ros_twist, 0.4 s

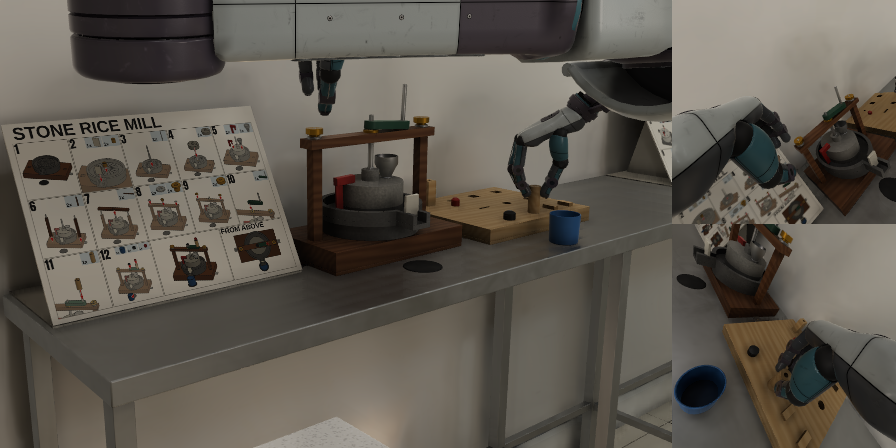R 658 -372 81, 4 2 -100, 80 60 5, 13, tips 22 40 153, 33 74 154, 9 72 154. L 634 190 305, 35 -24 -91, -84 36 -41, 40, tips 22 -28 153, 34 -89 155, 9 -88 154. Base. Camera -373 957 419, 76 -60 -25, -62 -78 0

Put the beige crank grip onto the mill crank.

right_twist: {linear: {x: 0.010, y: 0.031, z: 0.075}, angular: {x: 0.00, y: 0.00, z: 0.00}}
right_gripper: {position: 0.000}
right_thumb: {thumb_x: -0.001, thumb_y: -0.013, thumb_z: 0.004}
right_index: {index_x: 0.000, index_y: 0.005, index_z: 0.002}
right_middle: {middle_x: 0.000, middle_y: 0.005, middle_z: 0.002}
left_twist: {linear: {x: 0.000, y: 0.000, z: 0.000}, angular: {x: 0.00, y: 0.00, z: 0.00}}
left_gripper: {position: 0.040}
left_thumb: {thumb_x: 0.000, thumb_y: 0.000, thumb_z: 0.000}
left_index: {index_x: 0.000, index_y: 0.000, index_z: 0.000}
left_middle: {middle_x: 0.000, middle_y: 0.000, middle_z: 0.000}
cmd_vel: {linear: {x: 0.000, y: 0.000}, angular: {z: 0.000}}
